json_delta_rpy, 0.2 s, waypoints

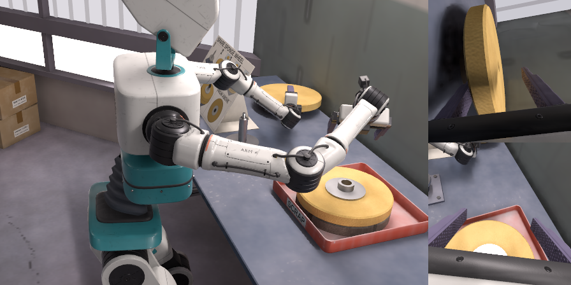R 631 -27 227, 23 67 -71, 95 -32 0, 128. L 654 577 81, 32 94 -11, 4 10 99, 86. Base. Camera -91 -1299 913, 20 86 -47, 98 -20 4

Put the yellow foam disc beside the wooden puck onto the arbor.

{"right": {"position": {"x": -0.2, "y": -0.4, "z": 0.2}}, "left": {"position": {"x": -1.4, "y": -2.1, "z": 0.4}, "rotation": {"roll": 0.2, "pitch": -0.1, "yaw": -0.1}, "grip": 0.19}, "base": {"forward": 0.4, "left": 0.0, "turn_left": 0.0}}
